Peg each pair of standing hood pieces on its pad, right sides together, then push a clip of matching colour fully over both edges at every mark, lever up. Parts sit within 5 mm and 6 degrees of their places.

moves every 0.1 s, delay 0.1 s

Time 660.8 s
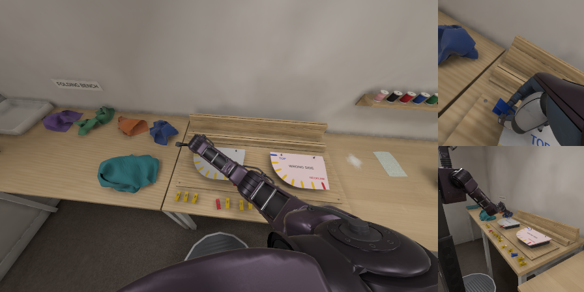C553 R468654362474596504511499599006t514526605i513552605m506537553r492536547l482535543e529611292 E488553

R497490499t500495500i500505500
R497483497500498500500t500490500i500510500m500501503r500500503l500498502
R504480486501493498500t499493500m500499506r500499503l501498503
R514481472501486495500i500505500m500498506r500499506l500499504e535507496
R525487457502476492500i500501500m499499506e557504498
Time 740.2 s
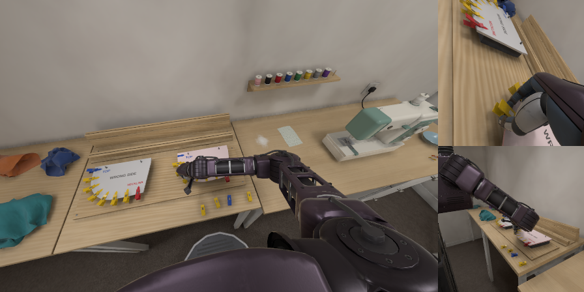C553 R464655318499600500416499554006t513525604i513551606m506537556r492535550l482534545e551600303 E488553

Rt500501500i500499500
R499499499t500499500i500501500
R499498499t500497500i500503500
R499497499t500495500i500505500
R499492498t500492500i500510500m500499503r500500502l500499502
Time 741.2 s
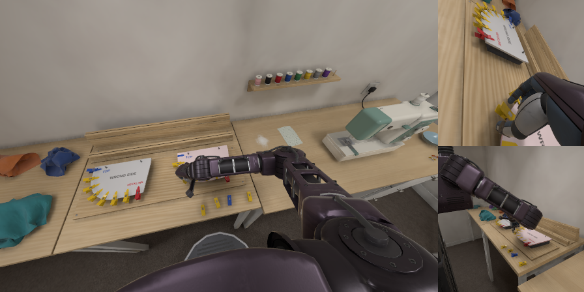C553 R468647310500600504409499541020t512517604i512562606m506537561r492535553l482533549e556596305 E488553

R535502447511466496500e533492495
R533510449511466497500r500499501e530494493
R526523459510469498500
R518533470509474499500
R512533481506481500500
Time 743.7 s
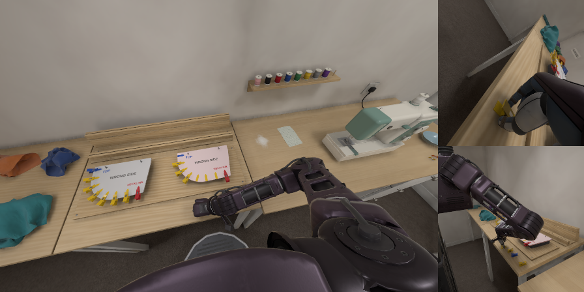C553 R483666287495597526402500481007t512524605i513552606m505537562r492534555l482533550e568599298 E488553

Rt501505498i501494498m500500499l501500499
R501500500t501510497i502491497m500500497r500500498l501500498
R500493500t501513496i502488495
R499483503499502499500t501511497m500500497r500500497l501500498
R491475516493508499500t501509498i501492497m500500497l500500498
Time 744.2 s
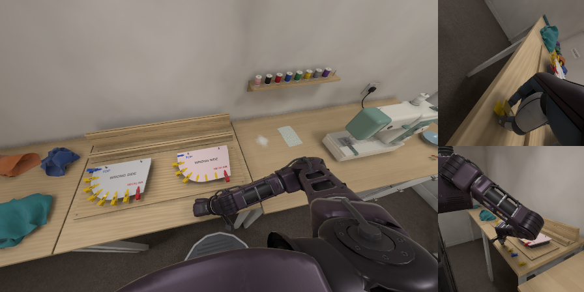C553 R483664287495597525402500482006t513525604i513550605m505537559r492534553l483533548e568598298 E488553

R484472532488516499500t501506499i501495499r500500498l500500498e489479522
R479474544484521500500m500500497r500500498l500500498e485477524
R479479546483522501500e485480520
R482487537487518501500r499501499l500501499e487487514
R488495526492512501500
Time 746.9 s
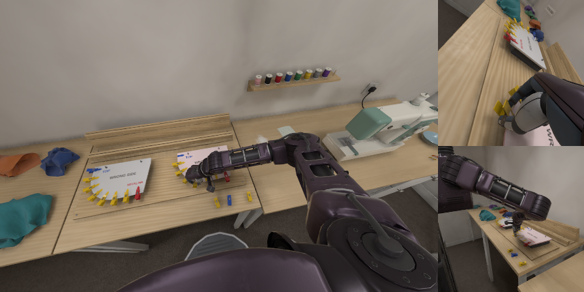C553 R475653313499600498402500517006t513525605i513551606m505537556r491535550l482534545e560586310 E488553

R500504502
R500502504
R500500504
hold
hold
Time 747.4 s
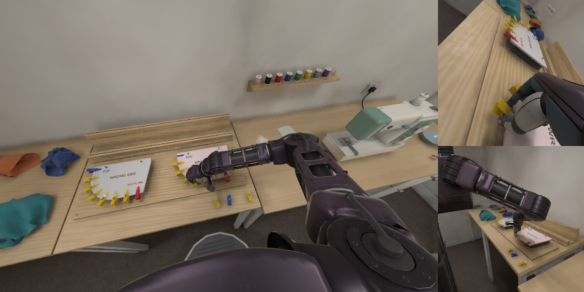C553 R475654314499600498402500517006t513525605i513551606m505537556r491535550l482534545e560586310 E488553

Rm500500501
hold
Rt500503499i500497499
Rt500501500i500499500m500500499
R499499500t500498500i500502500m500500499
R499498500t500496500i500504500
R499494498t500490500i500511500m500500502r500500501l500500501
R499487495t500492500r500499502
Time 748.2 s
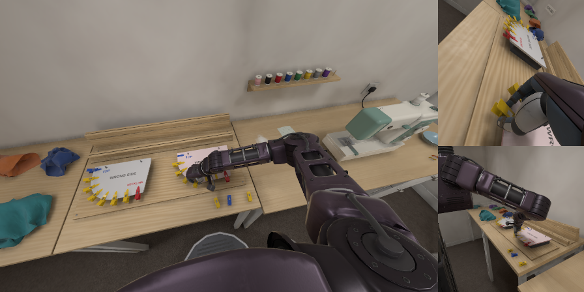C553 R475653314499600498402500517014t513520605i513556606m505537556r491535550l482534546e560586310 E488553

R507481489502496500500t499496500i499506500r500499504l500500501
R520479480505491500500m500500504l500500501
R535484469509483500500m500500504l500500501
R547493461513477500500m500500502r500500502l500500501
R548508461514473500500m500500502l500500501
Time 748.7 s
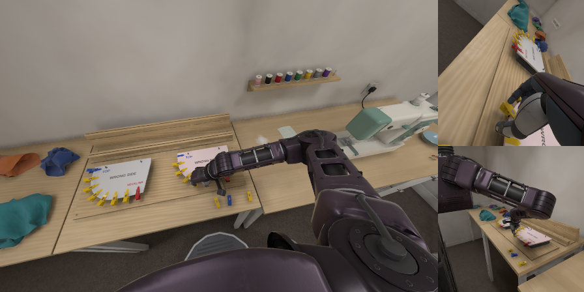C553 R487646304498600509400498498021t512516605i513562606m505537561r491533554l482534547e573581307 E488553

R539527468514474501500l500500501
R526537478511479501500l500500501
R515534486507485501500l501499502
R507522494504492500500l501500501
R502511497l501500501
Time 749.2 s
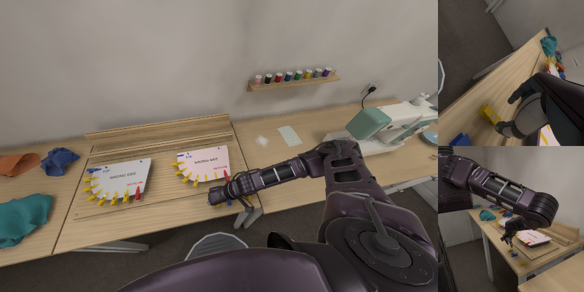C553 R499659295491597524405499467021t512516605i513562606m505537562r491533556l482533549e581584301 E488553

Rl500500501
hold
R499499500
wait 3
R499499501
hold
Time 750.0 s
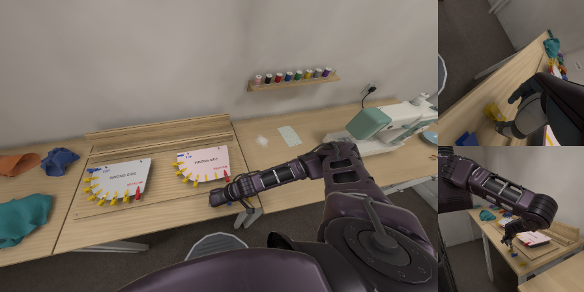C553 R499660295491597524406500467021t512516605i513562606m505537562r492533556l482533550e581584301 E488553

hold
hold
R499508499500499500500t500506500i500493500
R500516498
R500519498t500506500i500493500
R499515499t500505500i500493500
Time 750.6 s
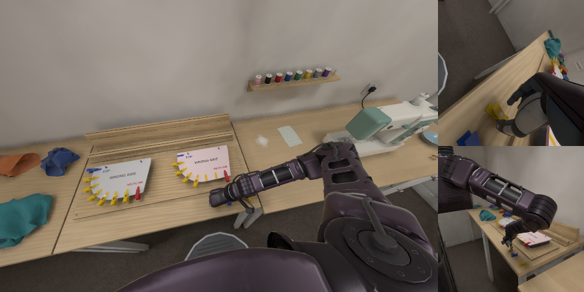C553 R499663295491597524406500466013t512521605i513557606m505537562r492533556l482533550e580586300 E488553

R499509500t500505500i501493500
R499505499t500505500i501492500
Rt500502499i500496499
Rt501507498i501493497m500500499r500500499l500500499
Rt502512496i502489495m500500497r500500497l500500498
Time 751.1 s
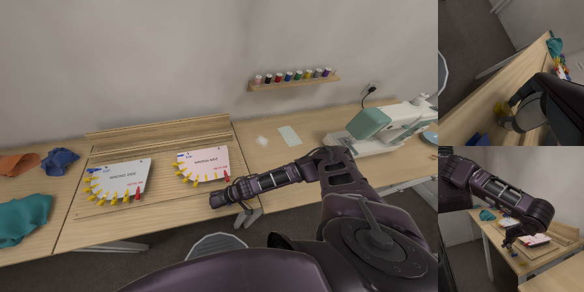C553 R499666295491597524406499466007t512524605i513551606m505537562r492533556l482533550e579588300 E488553

R501501500t501513496i502487495l501500498
R501494500m500500497l501500498e500494503
R499486502m500500497r500500498l501500498
R491476510495503498500t501510497i502489496r500500498
R484471520489506497500t501506498i501493498m500500497r500500498l500500498
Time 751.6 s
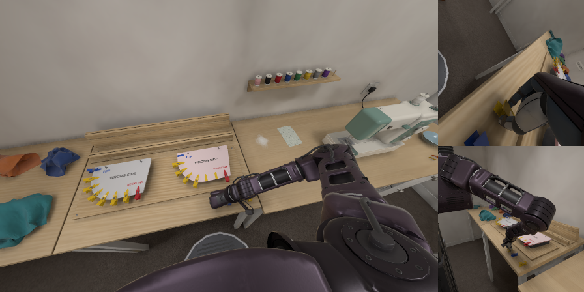C553 R499663295491597524406500466006t512526604i513550605m505537558r492533552l482533547e578584302 E488553

R477472528484508496500r500500498l500500498
R476478530483508495500t501506499i501494499r500501499
R479486527486507496500l500501499
R485494520491505498500e471476517
R492499510496503499500e487493506
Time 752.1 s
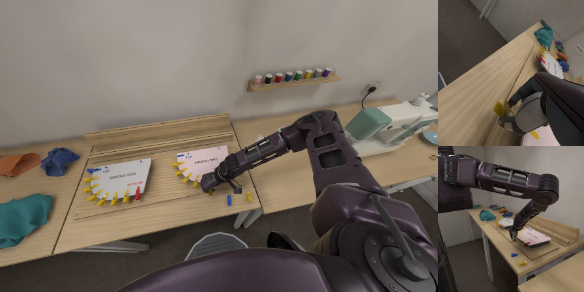C554 R490653307499600502403499478006t513525605i513551606m505537555r492534550l482534545e562566317 E488553

hold
hold
hold
hold
hold
hold
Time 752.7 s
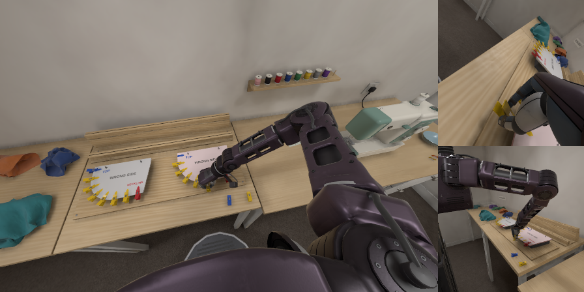C553 R488653308500600499402499480006t513525605i513551606m505537555r492534550l482534545e561566317 E488553

R500500498
hold
hold
hold
R496499506e497499501
R494498512499501501500e497499501
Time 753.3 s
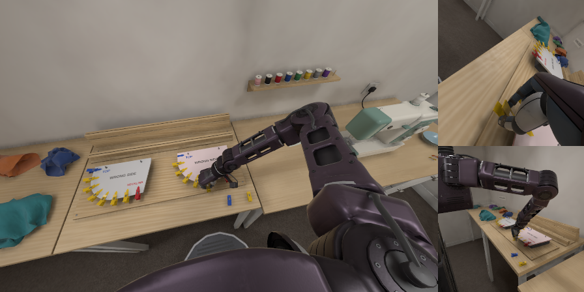C553 R488653309500600499402499479006t513525605i513551606m505537555r492534550l482534545e561566317 E488553

R494498514e499502500
R497498509e503505498
R499500504e505507497
R500501500e504506497
R499504499e501506498
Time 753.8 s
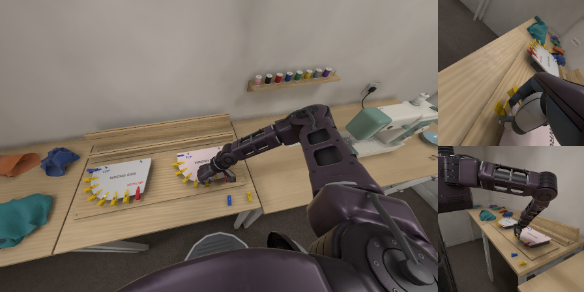C553 R487653313499600498402498480006t513525605i513551606m505537555r492534550l482534545e561568316 E488553

R499505500
R499505502
R498502504
R498500504
hold
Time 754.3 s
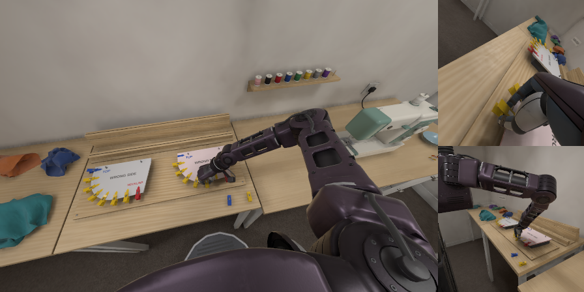C553 R487655314499600498402498480006t513525605i513551606m505537555r492534550l482534545e561570316 E488553

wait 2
R500499499t500504499i500495498m500500501r500501500
Rt500502500i500498500m500500501r500501500
R500498499t500499500i500501500m500500499r500499500
R499497499t500497500i500503500m500500499r500499500
R500490497t500495500i500505500
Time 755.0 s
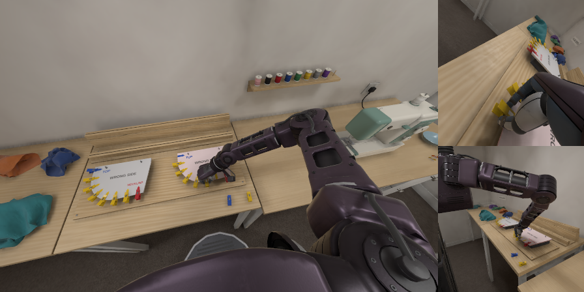C553 R487654314499600498402498480008t513524605i513552606m505537555r492534550l482534545e561570316 E488553

R504483494t500490500i500512499m500500502r500500502l500500501
R521480490502501500500t500494500i500509499m500501503l500500502e530488492
R540482486505502500500m500500504l500499504e550492481
R558488483508503501500m500500505r500500502
R566494481510504501500m500499504
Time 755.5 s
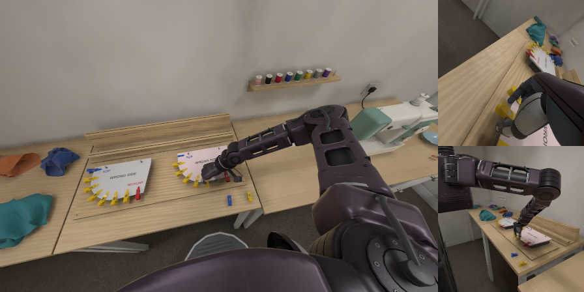C554 R497647311498600503402499482021t513516605i513563605m505537559r492534552l482534548e578565310 E488553

R569500480511504501500r500500502l501499502
R567505481511504500500i500499500r500500502l500500501
R560519483510504500500l500500501
R549532486509504500500
R533536490507503500500
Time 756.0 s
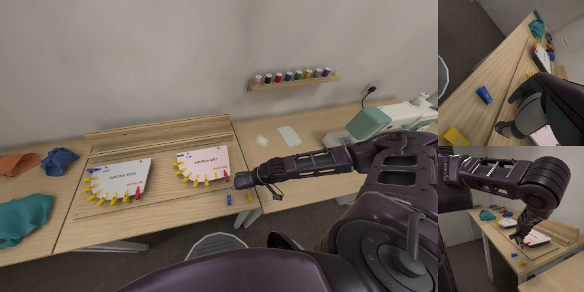C553 R528650304497598520401499489021t513516605i513562605m505536562r492534555l482533550e603566286 E488553

R519529494505502500500
R507517498
hold
hold
hold
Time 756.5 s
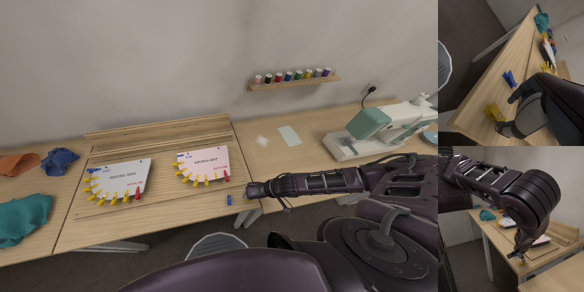C553 R535660302497597526400500491021t513516605i513562605m505536562r492534555l482533550e604570281 E488553

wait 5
R499508501t500506500i500496500
R499515501500501499500
R499518500t500506500i500496500
R499514500t500506500i500496500
R499509500t500505500i500496500
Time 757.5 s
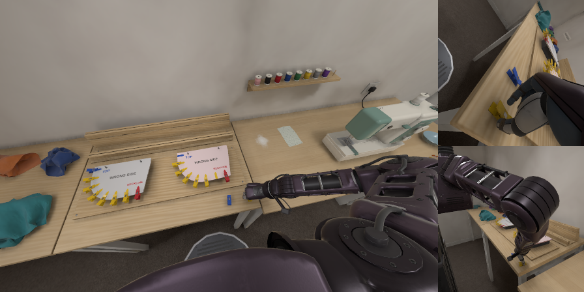C553 R535665302498597526400500492013t513522605i513558605m505536562r492534555l482533550e603574282 E488553

R499505500t500505500i500496500
Rt500506500i500496500
Ri500495500
Rt500507499i500495500
R499500500t501506498i500496499
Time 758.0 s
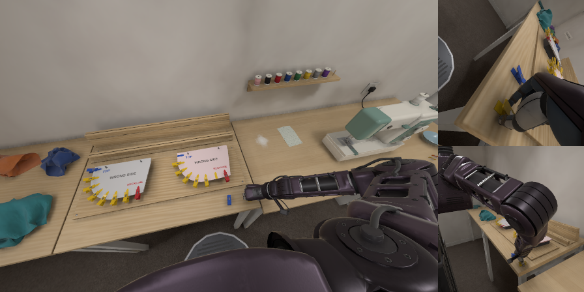C553 R535666302498597526400500492006t512526606i513553606m505536562r492534555l482533550e602575282 E488553

R499493500t501511496i501492497m500500498r500500499l501500498
R495484501499500500500t502514495i502488495m500500497r500500497
R479477505496498500500t501509497i501491497
R460476508492496500500t501505498i501494498m500500497l500500498
R444479510489494499500t501506498r500500498l500500498
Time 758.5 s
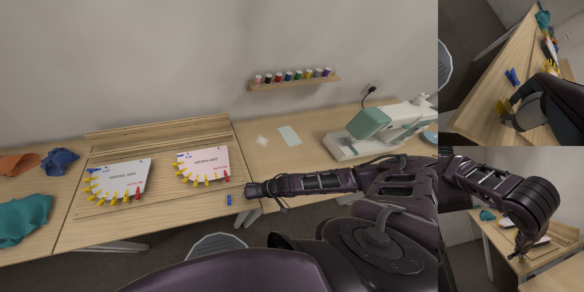C553 R530660303498597523400500491004t512528605i513553605m505537559r492534553l483533548e599571288 E488553

R437482509487493498500i501495499m500500497
R438486510486493498500r500501498l500501498
R443488513487493498500t500506499e439483550
R460493516491495499500e455490531
R476497516494497500500e477502512
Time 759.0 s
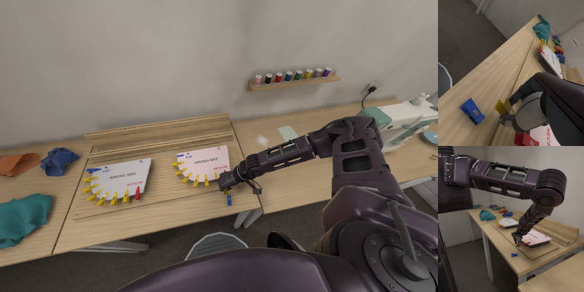C554 R504653308499600502402500479005t512528605i513554606m506537556r492534550l482534545e575566311 E488553

R491500510t501507498i501492498e494505502
R497500504t501506498i501493498e499503500
Ri501494498e500501500
hold
hold
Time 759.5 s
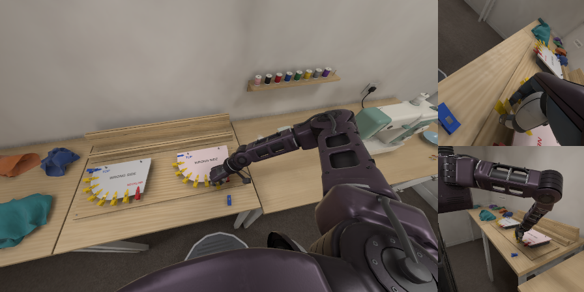C553 R500653312499600499402499478005t512528605i513553605m506537556r492535550l482534545e572567312 E488553

R499499504
R498499509
R498499511
R497499508
R498500504
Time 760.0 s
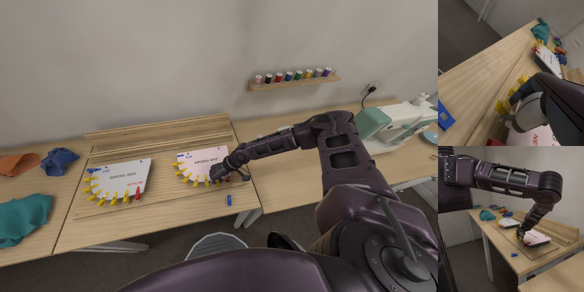C553 R499653315499600499402499478005t512528604i513553605m505537556r492535550l482534545e572569312 E488553

R498501501
R499504499
R499505500
R499504502
R498501504
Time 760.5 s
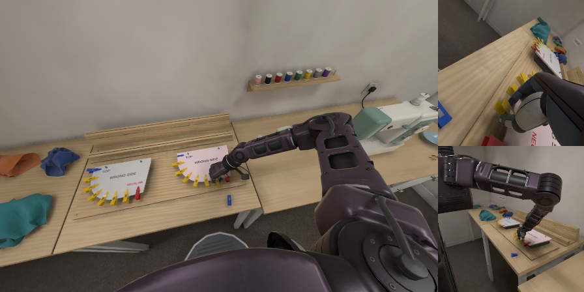C553 R499654316499600499402499478005t513528605i513553605m505537556r492535550l482534545e572570312 E488553

R498500503
hold
hold
hold
R500499500t500503499i500497499
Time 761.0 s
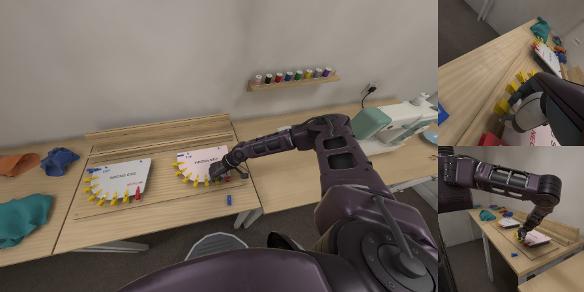C553 R499654317499600499402499478005t513528605i513554605m505537556r492535550l482534545e572571312 E488553

R500498500t501500500i500499500
Rt500498500i500502500
R499497499t500496500i500504500
R499492497t499489500i500509500m500500502r500500501l500500501
R501486494t500491500m500500504r500499503l500500502
R508481485503502500500t500494500i500504500m500500505r500499504l500500502e515484496
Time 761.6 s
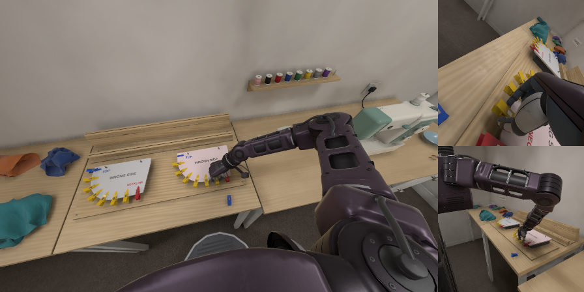C554 R499652316499600499402499478018t513519605i513562605m505536558r492534551l482534546e573568312 E488553

R515480476506504500500r500500504e526485489
R520487467508506501500m500500502r500500502l500500501e538503475
R522496464510507501500m500500501r500500502l500499503e545524461
R522506465511508501500m500500501e543536452
R519521473513509501500e530538455
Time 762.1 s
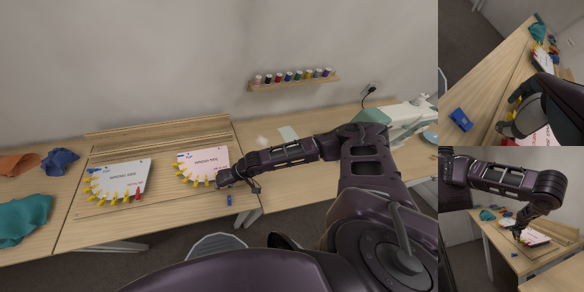C553 R508647303498599512401500487020t513517605i513563605m505536562r492534555l482533549e590572299 E488553

R514534480512508500500e518538461
R508534488510506500500e507530473
R504525493507504500500e503521481
R501512497
hold
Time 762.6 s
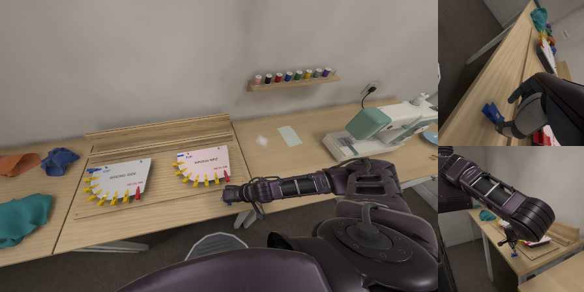C553 R513660297500597526400500497020t513517605i513563605m505536562r492534556l482533550e594585286 E488553

hold
R498508500t500506500i500495500
R498516500500499500500
R499519500i500495500
R500515500t500505500i500495500
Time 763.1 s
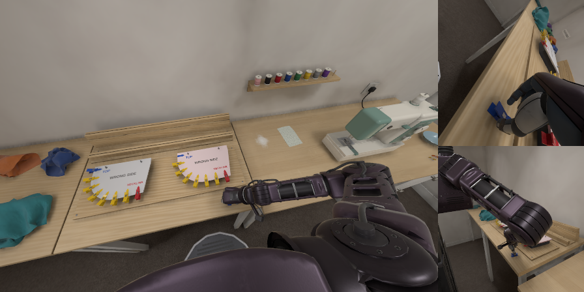C553 R512664298499596526400500496013t513522605i513558605m505536562r492534556l482533550e593588286 E488553

R499509500i500495500
R499505500t500504500i500495500
R499502500500500500500t500505500i500495500
Rt500505500i500495500
Rt500502499i500498499
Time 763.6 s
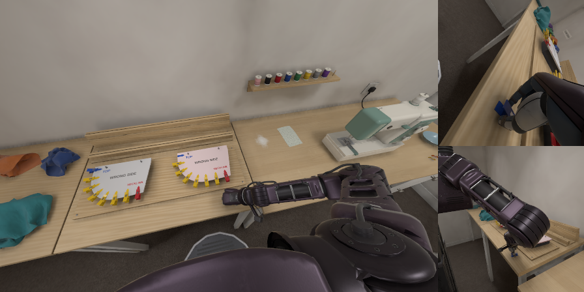C553 R512666298499597526400500496006t512526605i513553606m505536562r492534556l482533550e592589286 E488553

R501500501t501507498i501493498m500500499r500500499l500500499
R500493501t502511496i502489496m500500497r500500497l500500498
R498482502500501500500t502513496i502487496l501500498
R491467506499506500500t501509497i501492497m500500497l501501498
R482458511497512501500t500505499i501495499m500500497r500500498l501500498
R466459517496519501500r500500498l500500498
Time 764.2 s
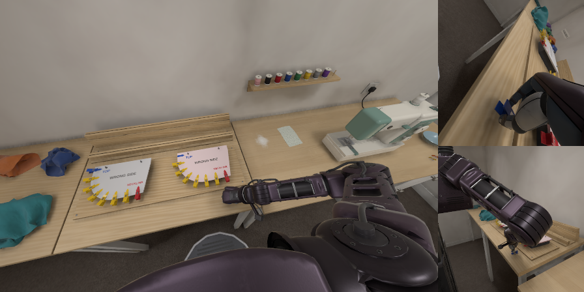C553 R510658299500597525400500501005t513527604i513552605m506537559r492534553l482534548e593586288 E488553

R452469521496524501500m500500498r500500498l500500498
R442482524495527502500r499501498
R438493525495529502500t501506498i501494498e439534520
R437499525495529502500t501507498i501492498m500500499e432532517
R438500526496529502500t501509497i501491497m500501498r500501499l500501499e430527512
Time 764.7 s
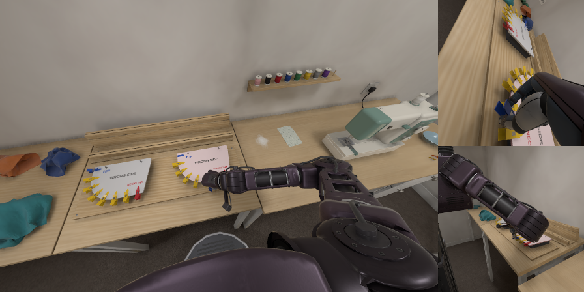C553 R487648309506599515409499541006t512526605i513552606m506537556r491534550l482534545e569599297 E488553

R440500531497528503500t501510497i501490497r500501498
R443500536497528504500t501511497i501489496m500501498l500501498
R446500540498528504500t502512496i502488496r500501498
R448500542498528504500
R448500543498528505500t501512496i502489496m500500499
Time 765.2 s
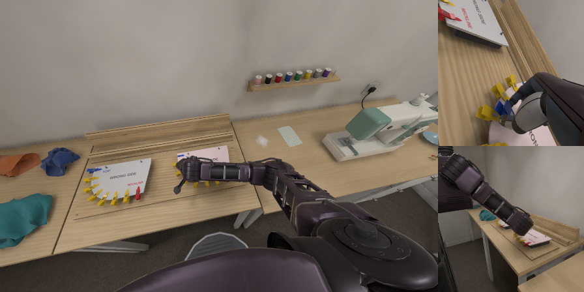C553 R460648325506600506438499578005t513527604i513551605m506538554r492536548l482535543e537606299 E488553

R450501543498527505500e431483502
R455505542499526504500e434471506
R465509539500523503500e440465505
R484512528500516503500e463475503
R501513517501508502500e487487503
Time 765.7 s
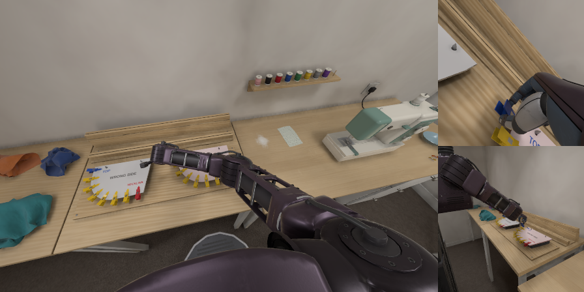C554 R439650344501600500475500597005t512527604i513552605m506538553r492536547l482535543e508594299 E488553

R508510508501503501500e501496503
Rt501508498i501492498
Rt501505499i500495499m500500501
Rm500499502r500500501l500499501
Rr500500502
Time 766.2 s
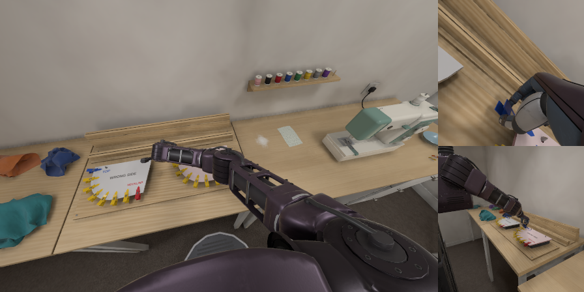C553 R440653347499600500480499598006t513527604i513552606m506538553r492536547l482535543e508593300 E488553

R504499500i501494498m500499502l501499502
R511499502501500499500e512498508
R515499503e515497510
R513499502e513497509
R507499500
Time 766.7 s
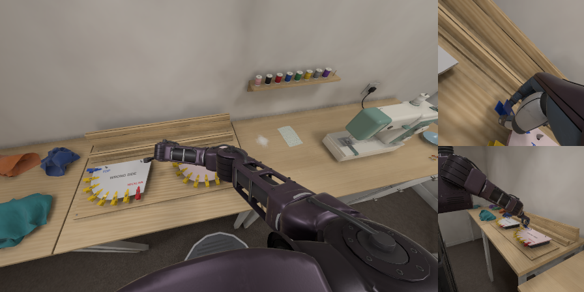C553 R444653348500600501480499598006t513526604i513552605m506537555r492536549l482534545e512592303 E488553

R502500499
R501502500r500499500
R501505500500501500500t500507498i501492498
R503506500t500508498i501491498m500501499r500500499l500501499
R505504500t500510497i502490497r500501498
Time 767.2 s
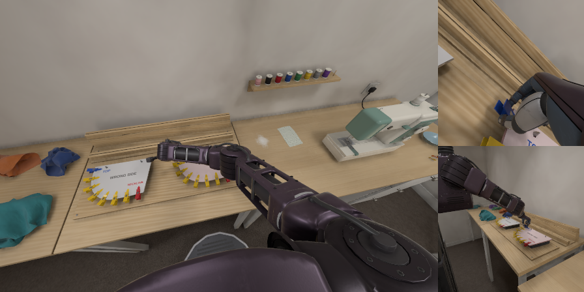C553 R445654348500600501480499598005t514527604i513552605m506537555r492535550l482534545e513593303 E488553

R506501500t500511497i502489497m500501498
Rt499507498i501493498l500500499
Rt500505499i500495499m499500500
Ri500495498m500499501r500499501l500500501
Rm500499502
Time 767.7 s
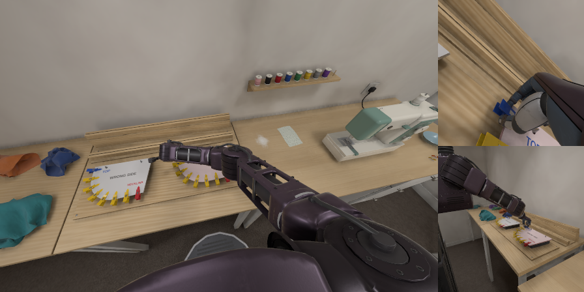C553 R447654348500600501480499598006t513526605i513552606m505538554r492536548l482535544e514593303 E488553

Rt500504499i500496499m500500501
R500499499t500502500i500499500m500501500r500501500l500500499
Rt500499500i500501500m500501499r500501499
R500498500t500497500i500503500
R499497499t500495500i500505500
R498492499t500490500i500510500m500499503r500498502l500500501
R496485497t500493500i500507500m500500503r500499503l501498503
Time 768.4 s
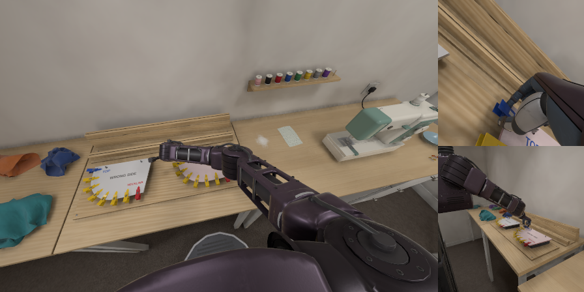C553 R446654348500600501480499598013t512522605i513557606m506538554r492536548l482535544e514593304 E488553

R497477491m500500505r500500504l501499504e506488510
R500472482m500500505r500500503l500500503e511486513
R504469474l500500502e516485515
R505468468m500499503r500500502e514481515
R505466465l500500501e508460522
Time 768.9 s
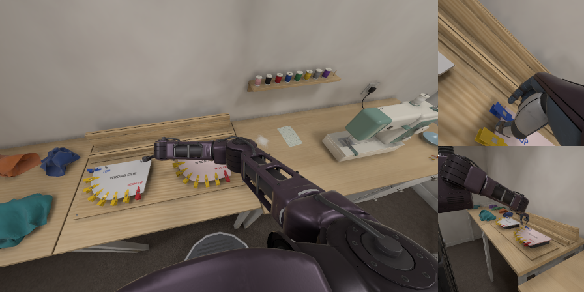C553 R447642341499600502480498598021t512516605i513562606m506537561r492535553l482533548e519587309 E488553

R505468467r500500502l500500501e501442524
R506475473l500500501e496444519
R505484481e496461510
R503491489r500499501l500500501e497480504
hold
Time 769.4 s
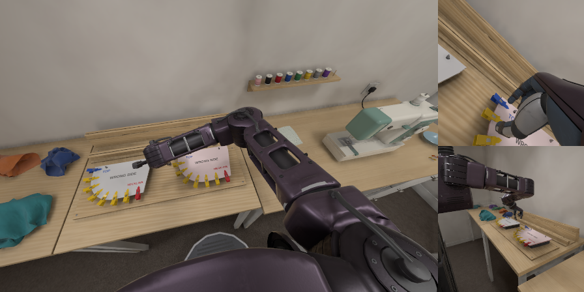C553 R449630329499600502480498598021t512516605i513562606m506536562r492535555l482533549e519567317 E488553

hold
hold
hold
hold
hold
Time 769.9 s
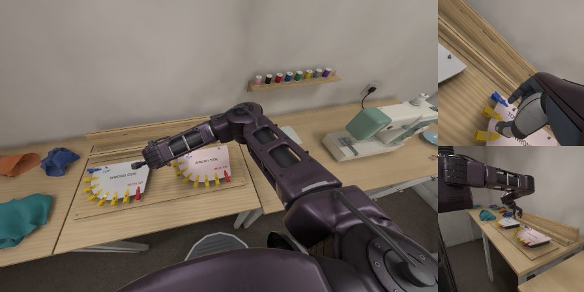C553 R449630329500600501480499598021t512516605i513562606m506536562r492534556l482533550e518566317 E488553

hold
hold
hold
hold
hold
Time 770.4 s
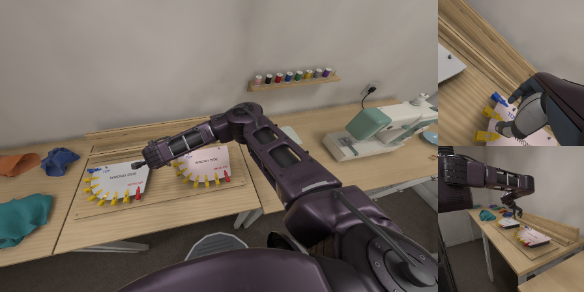C553 R449630329500600501480499598021t512516605i513562606m506536562r492534556l482533550e518566317 E488553

done
